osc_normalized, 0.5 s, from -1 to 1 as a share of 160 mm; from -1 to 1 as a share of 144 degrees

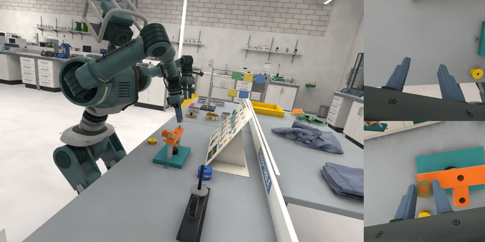R 360 65 169, 27 3 -96, 8 -100 -1, 27. L 336 329 234, 16 -5 -99, -25 -97 0, 48. Base. Camera 571 -902 448, -19 94 -28, 97 23 11

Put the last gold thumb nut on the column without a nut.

[0.008, -0.007, -0.052, -0.002, 0.002, 0.000, 0.60, 0.000, 0.000, 0.000, 0.000, 0.000, 0.000, 0.13, 0.000, 0.000, 0.000]
